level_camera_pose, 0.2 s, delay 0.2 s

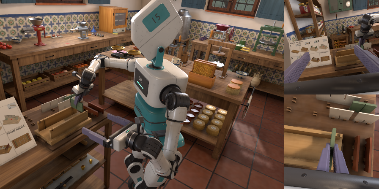R -357 698 1149, -37 90 25, 55 -1 84, 9. L -128 504 680, -82 9 57, 57 2 82, 128. Base. Camera 853, 5 46 89, 99 -10 0
R411675537463590525555499584009 L468626420418509557557502582128 B500500500

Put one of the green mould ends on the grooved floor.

R411682537463590525555499584000
